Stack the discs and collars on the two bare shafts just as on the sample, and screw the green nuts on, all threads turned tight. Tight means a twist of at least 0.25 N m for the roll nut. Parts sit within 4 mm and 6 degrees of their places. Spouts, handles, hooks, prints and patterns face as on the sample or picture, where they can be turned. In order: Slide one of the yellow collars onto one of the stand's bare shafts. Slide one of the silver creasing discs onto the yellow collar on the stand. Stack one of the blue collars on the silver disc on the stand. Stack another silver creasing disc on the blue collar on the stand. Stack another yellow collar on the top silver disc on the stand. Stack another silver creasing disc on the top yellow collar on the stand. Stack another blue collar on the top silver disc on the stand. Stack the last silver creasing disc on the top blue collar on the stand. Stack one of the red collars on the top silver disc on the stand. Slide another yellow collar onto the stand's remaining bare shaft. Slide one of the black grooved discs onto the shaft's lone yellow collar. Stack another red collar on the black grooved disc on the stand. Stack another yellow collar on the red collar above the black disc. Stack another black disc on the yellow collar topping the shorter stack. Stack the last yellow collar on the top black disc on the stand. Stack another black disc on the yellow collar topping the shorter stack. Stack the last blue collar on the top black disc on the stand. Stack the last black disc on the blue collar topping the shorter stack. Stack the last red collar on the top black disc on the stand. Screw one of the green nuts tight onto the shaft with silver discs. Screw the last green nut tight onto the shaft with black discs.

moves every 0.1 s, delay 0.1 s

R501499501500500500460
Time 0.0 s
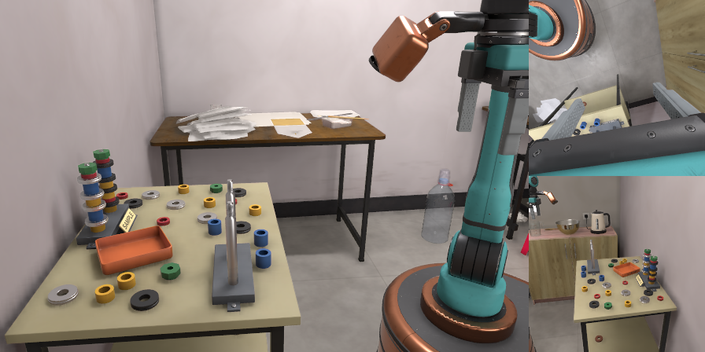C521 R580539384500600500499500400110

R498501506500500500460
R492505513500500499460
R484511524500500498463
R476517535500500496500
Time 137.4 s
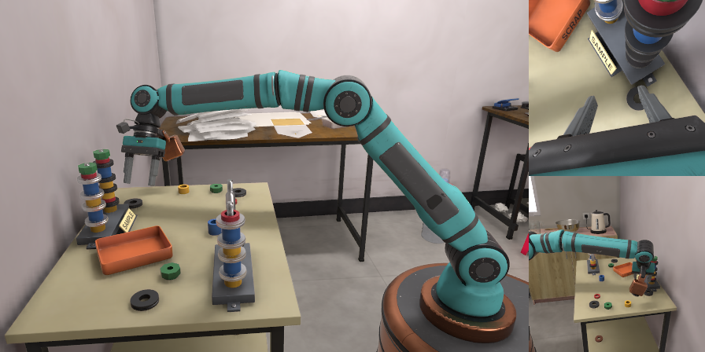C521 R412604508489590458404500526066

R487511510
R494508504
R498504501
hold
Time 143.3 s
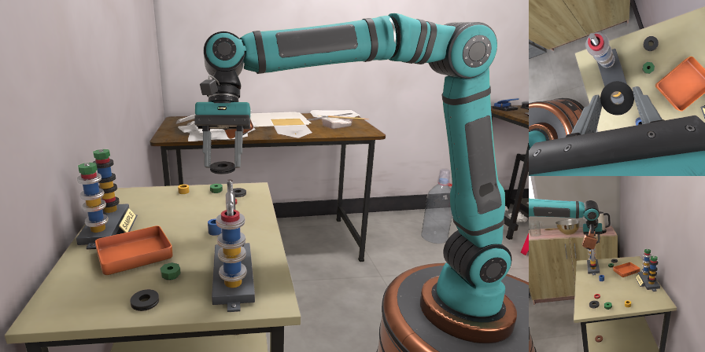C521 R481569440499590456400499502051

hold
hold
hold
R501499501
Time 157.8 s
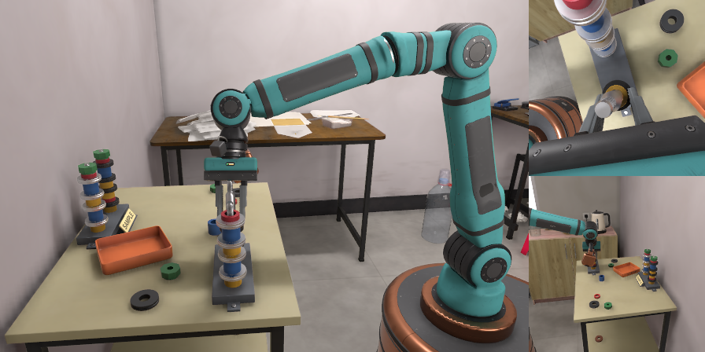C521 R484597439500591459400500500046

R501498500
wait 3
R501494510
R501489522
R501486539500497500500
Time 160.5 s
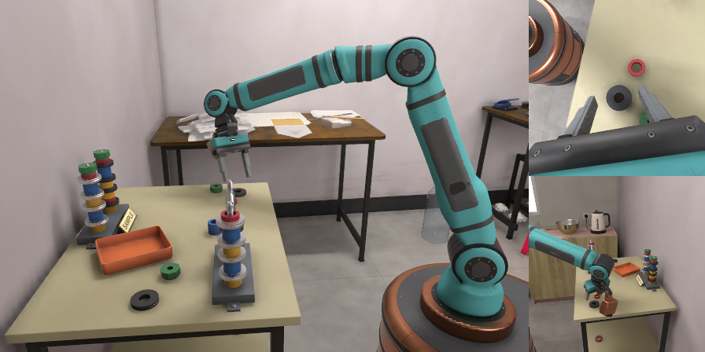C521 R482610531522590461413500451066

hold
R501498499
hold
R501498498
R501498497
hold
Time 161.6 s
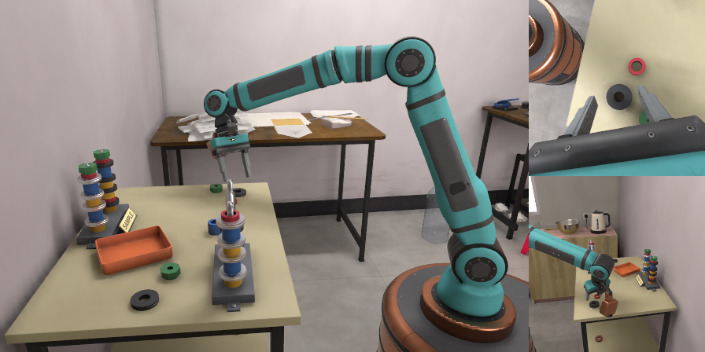C521 R482610531521590462413500451066

R501525500
R501526500
R501520500
R501514499
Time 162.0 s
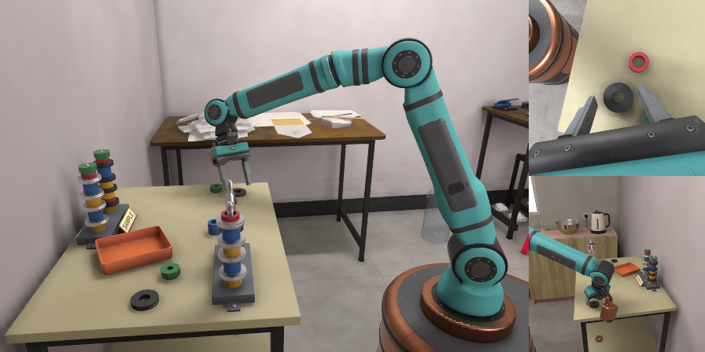C521 R482617531522590461413500451066

R501508499
R501504499
hold
hold
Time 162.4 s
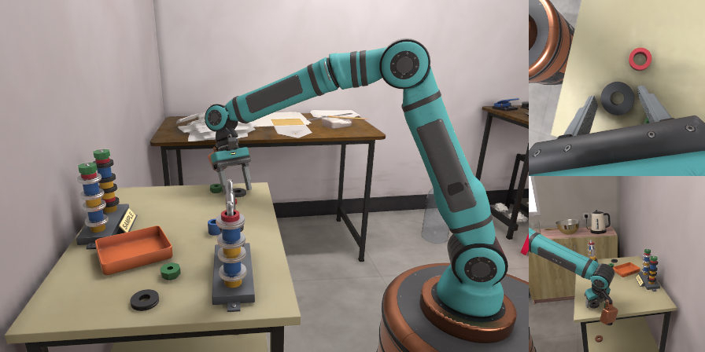C521 R482621531521590462413500451066

R501499499500499500475
hold
hold
hold
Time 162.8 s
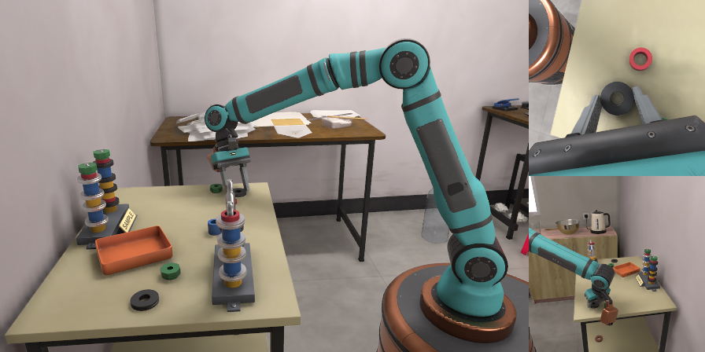C521 R482621531522590462413500450051

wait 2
R500489499
R500478497
R501463488
R502455476
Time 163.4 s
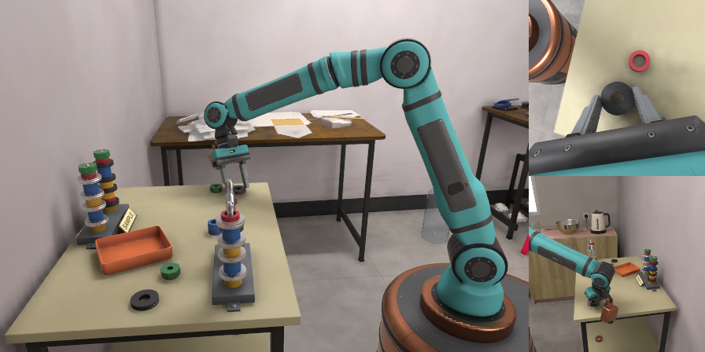C521 R482617531522590462413500450051

R502452463
R502452454
R502456448
R502458444
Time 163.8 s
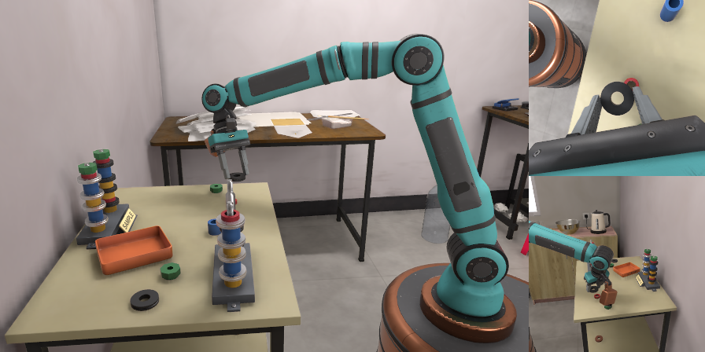C521 R482602520522590462413500450051

R503460442
R503462441
R503464440
R503465440
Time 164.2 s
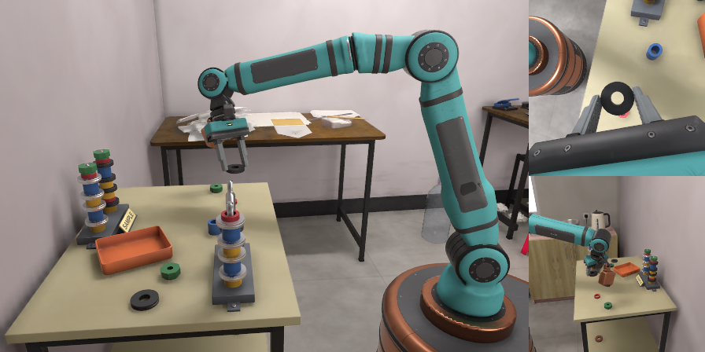C521 R482590501522590462413500450051

R502467439
R502467439
R503468438
R503470437
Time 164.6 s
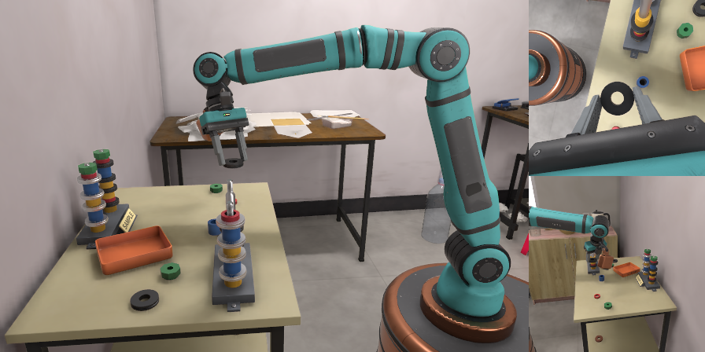C521 R483579481522590462413500450051

R503473436
R503476436
R503481437
R503485439
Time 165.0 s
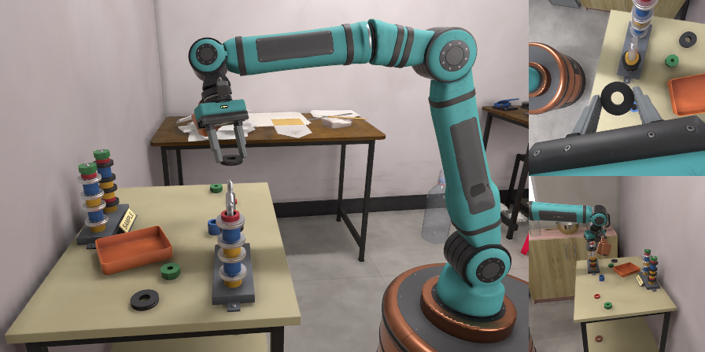C521 R484571460522590462413500450051

R503492445
R502497453
R502502465
R502504476
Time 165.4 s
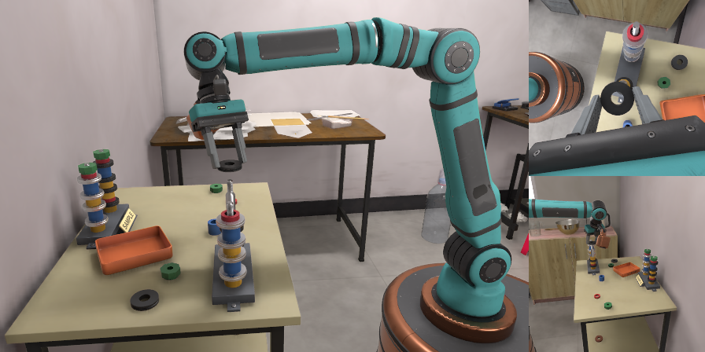C521 R484568442522590462413500450051

R502503487
hold
R501499499
hold
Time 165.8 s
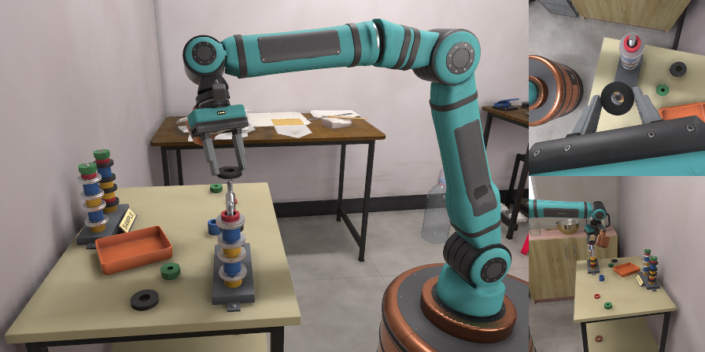C521 R484570438522590462413500450051

hold
hold
hold
R501499503
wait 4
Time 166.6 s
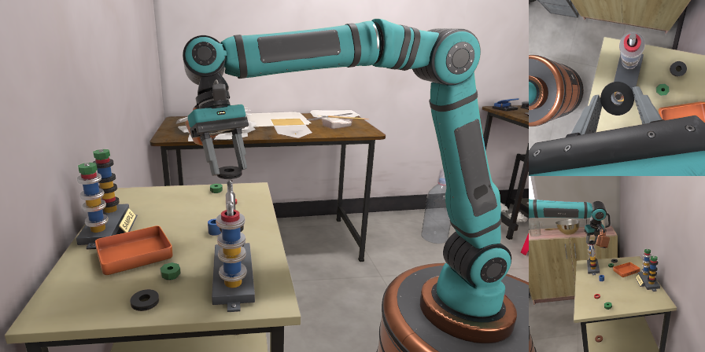C521 R484570438522590462413500450051

R501507500
R501515500
R501522500
R501525500
R501527500
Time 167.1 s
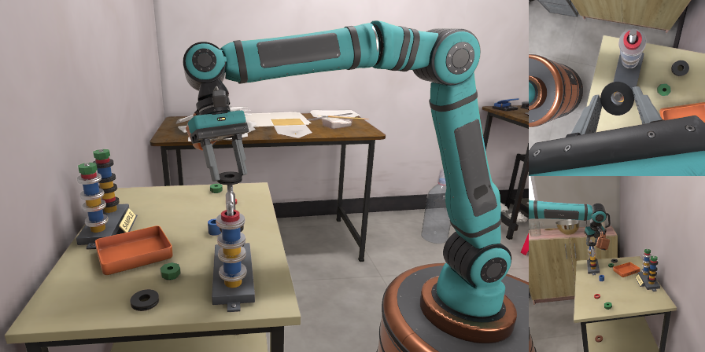C521 R484574438522590462413500450051

R501528501
R501531501
R501532501
R501529501
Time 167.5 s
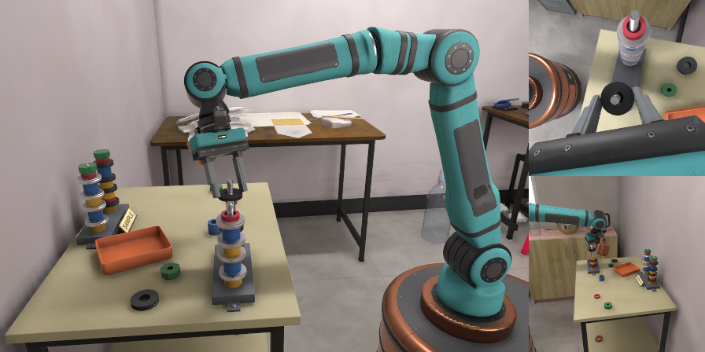C521 R484583438522590462413500450051

R501523501
R501515501
R501508501
hold
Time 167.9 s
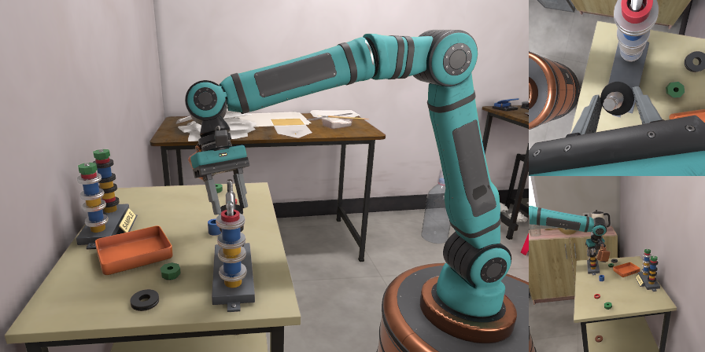C521 R484592438522590462413500450051

R501500500500500500513
hold
hold
hold
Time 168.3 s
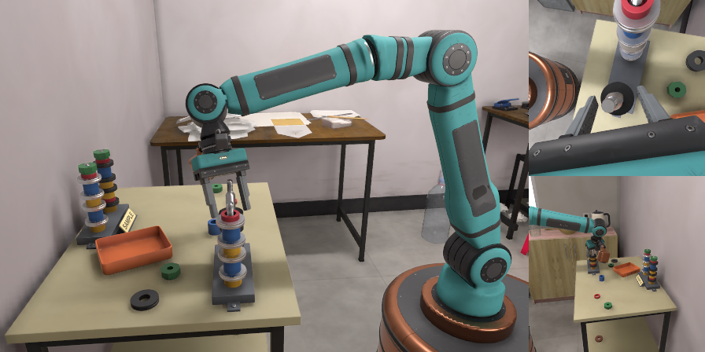C521 R484593438522590462413500450064

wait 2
R498492507
R495487515
R489490529500497501500
R484500542501494501484
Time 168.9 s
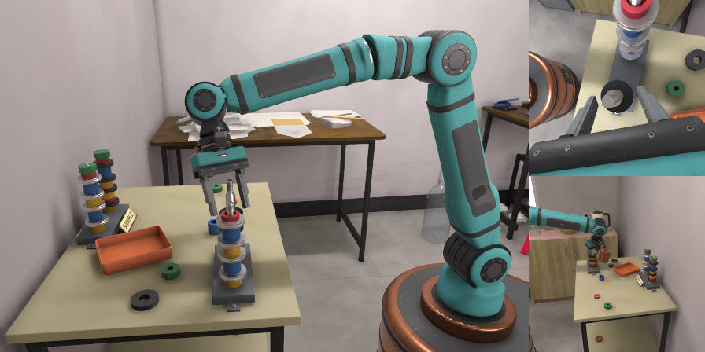C521 R484592439522590462413500450064

R480512551501490501500
R478520555502488501500
R479526553502487501500
R480529549502487501500
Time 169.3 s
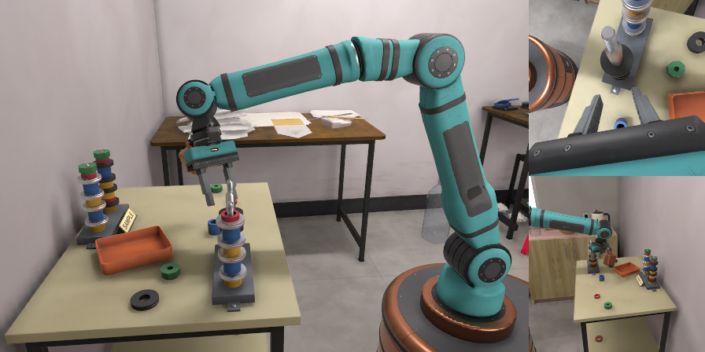C521 R477594454524590465418500443048

R485530541501488501500
R488529531501490501500
R493525521
R496520511
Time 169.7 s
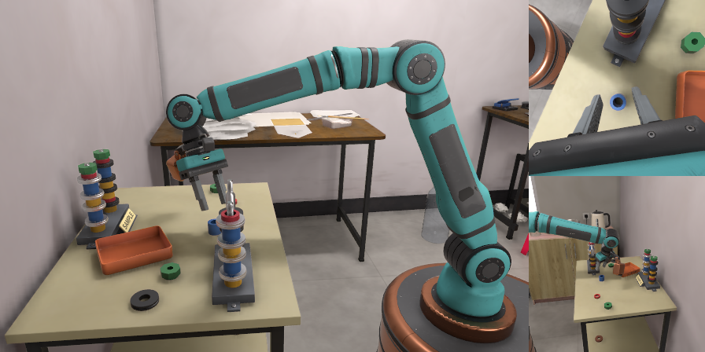C521 R471604468528591469427500432048

R499512505
hold
hold
hold
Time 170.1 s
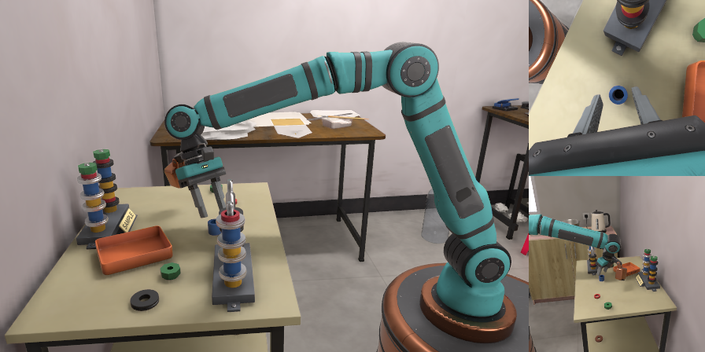C521 R470609471529591471428500430048

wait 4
R501499499
hold
R501499500500499500500
hold
hold
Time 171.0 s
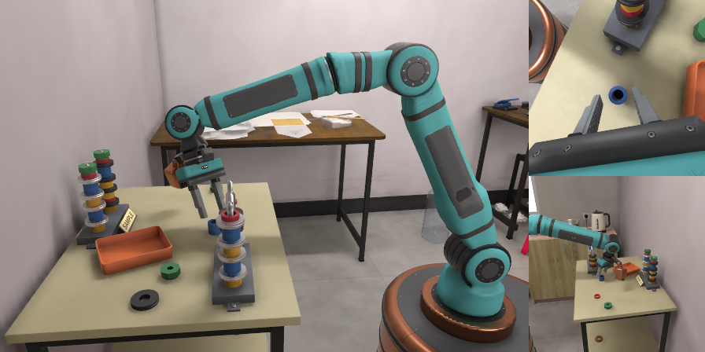C521 R470610471528591471428500430048

hold
R500508500
R500518500
R500523500
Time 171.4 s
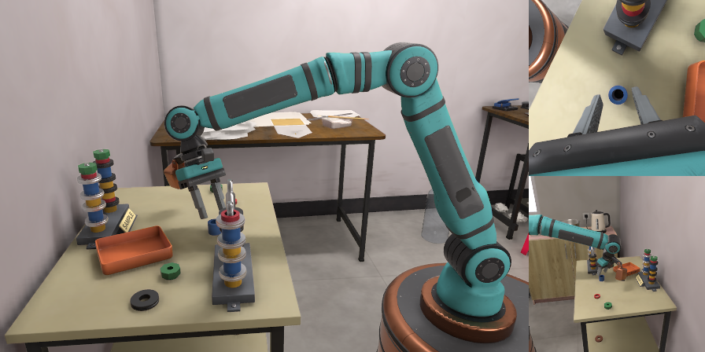C521 R470611471529591471429500430048

R501520500
R501513500
R501507500
hold
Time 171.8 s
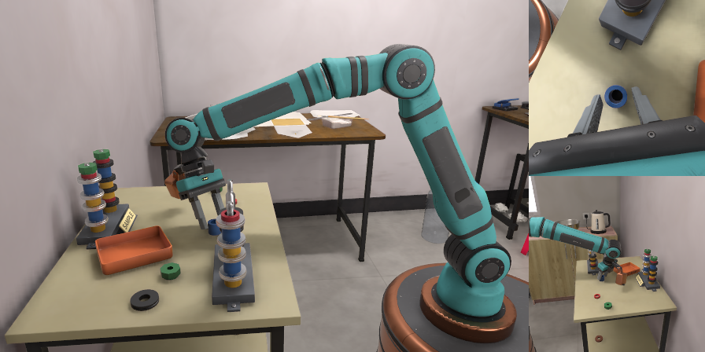C521 R470617471529591471429500430048

hold
R501499500500500500475
hold
hold
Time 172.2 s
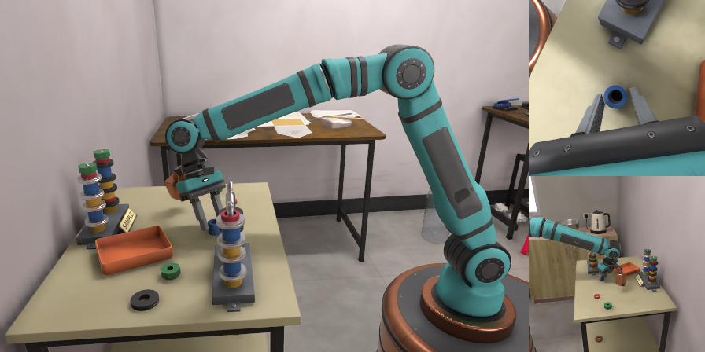C521 R470618471529591471429500430033

hold
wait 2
R502487501
R502474500
R503456498
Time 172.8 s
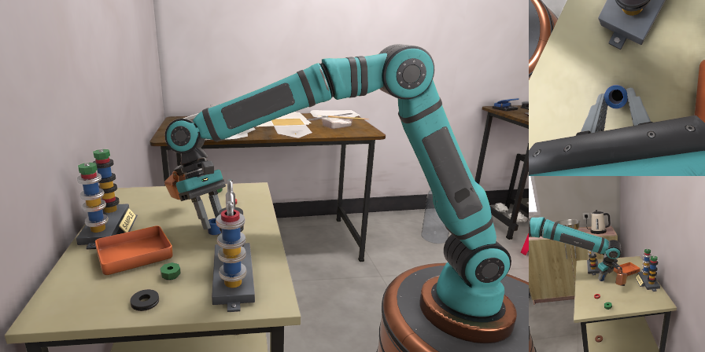C521 R470617471529591471429500430032

R504444494
R507436487
R509433481
R512433474
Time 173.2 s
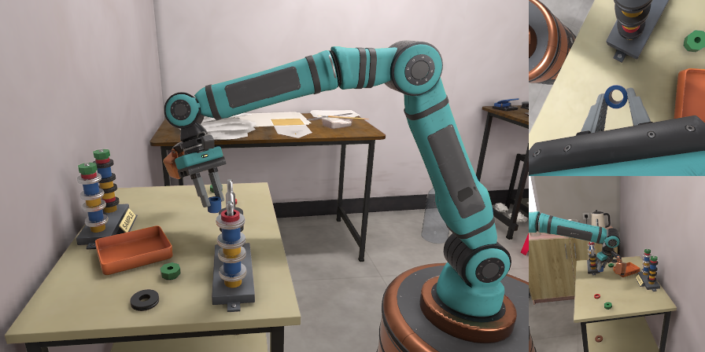C521 R471599469529591471429500430032

R514435469
R516438464
R519441459
R520446456
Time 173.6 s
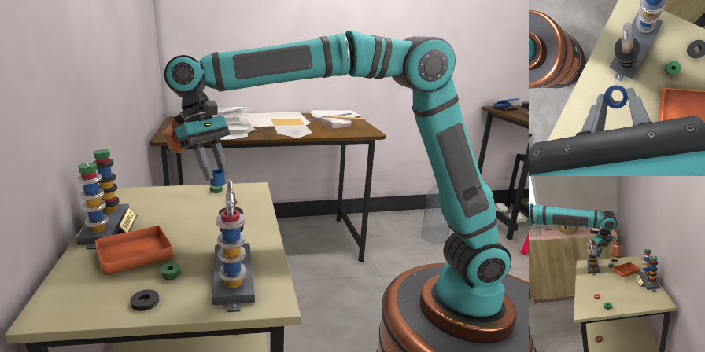C521 R476578458529591471429500430032

R520453455
R519467458
R517483463
R512499474
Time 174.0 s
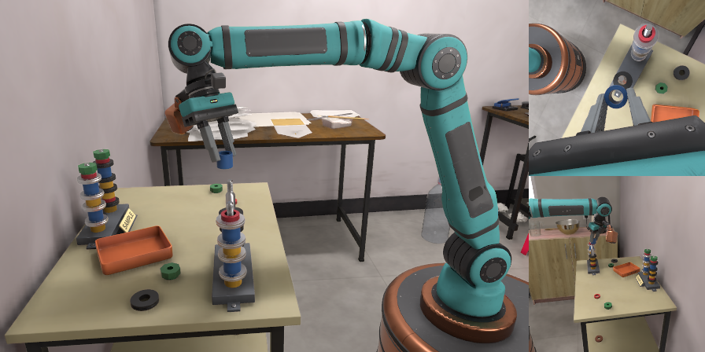C521 R482564444529591472429500430032

R507509485
R503510494
R502506499
hold
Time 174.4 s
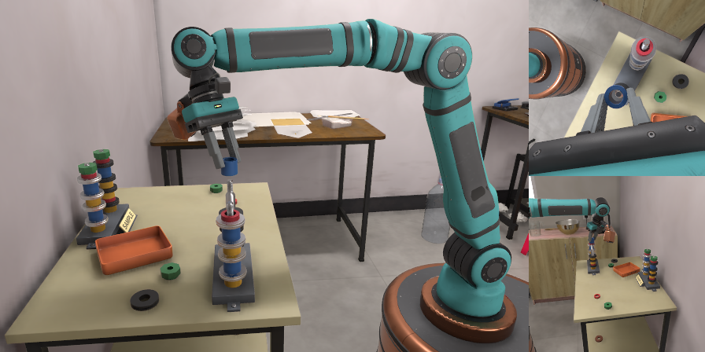C521 R484567438529591471429500430032

hold
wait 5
R501498502
hold
hold
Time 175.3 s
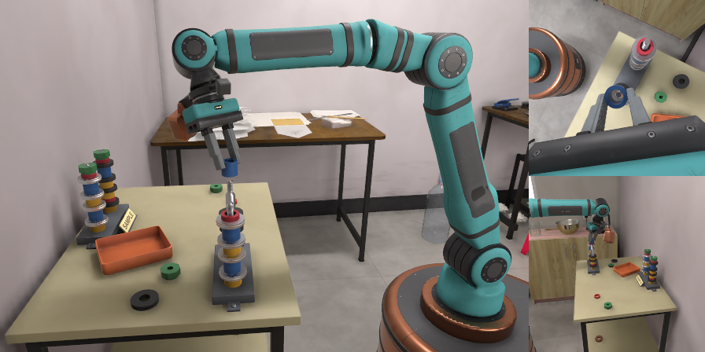C521 R484567439529591471429500430032

hold
hold
R501506500
R501514500
R501521499
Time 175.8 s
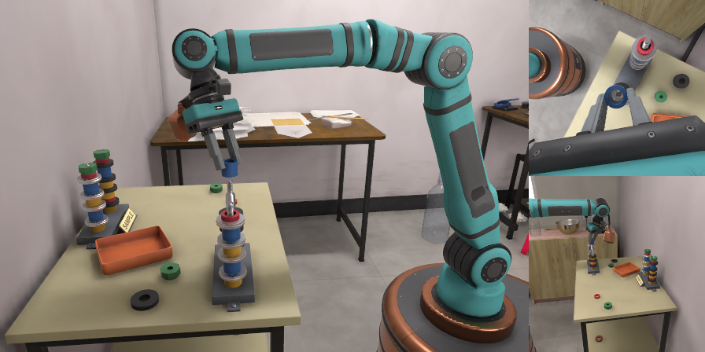C521 R484568439529591471429500430032

R501524500
R501525500
R501525501
R501527501
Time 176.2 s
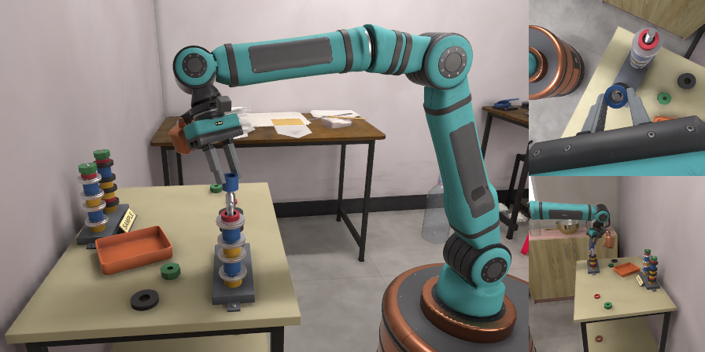C521 R484576438529591471429500430032

R501528501
R501525501
R501520501
R501513501
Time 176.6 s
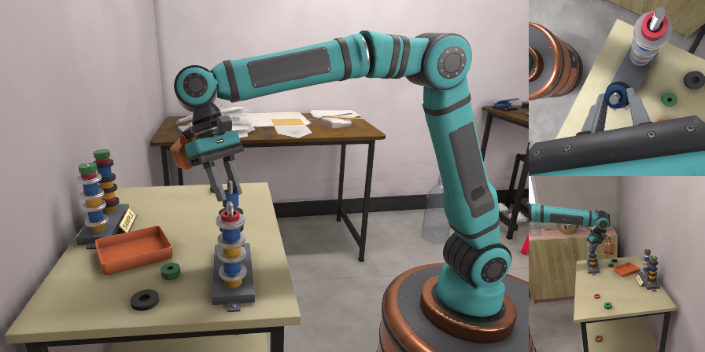C521 R484585439529591471429500430032

R501507501
R501503501
R501500500500500501514
hold
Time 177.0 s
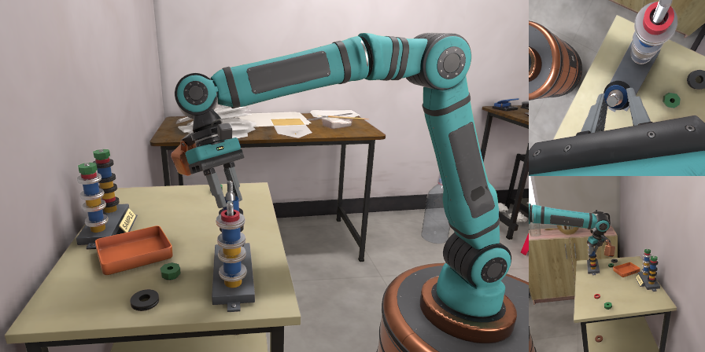C521 R484588439529591471429500430032

hold
R501499501
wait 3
R494492506
R486486512
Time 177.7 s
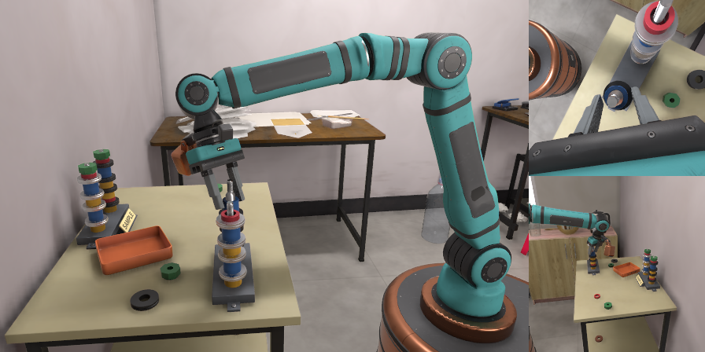C521 R484588439528591471429500430046

R473479518500497500500
R462476517500493499520
R453482505499489499500
R449493488499487499500
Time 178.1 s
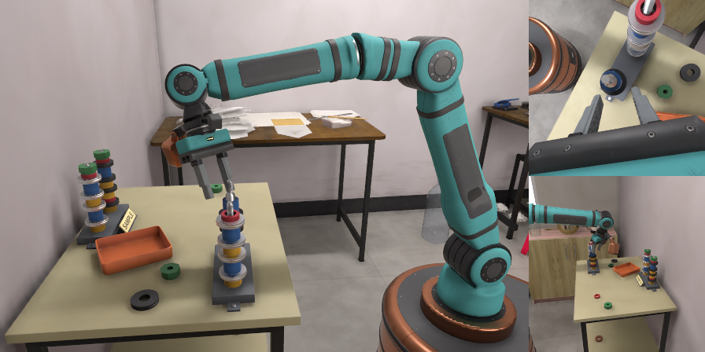C521 R477583443529591472431500428056

R454507470499486499500
R461517458500485499500
R468525451499485499500
R473529447499485499500
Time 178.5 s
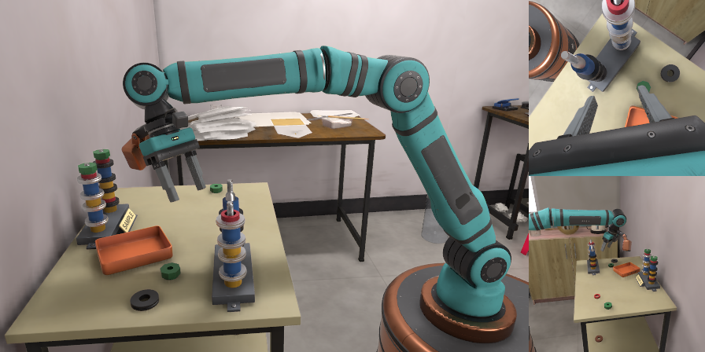C521 R461583436534591476443500418066

R476531447499485499500
R478532448499486499500
R480533452499486500500
R482533456499487500500
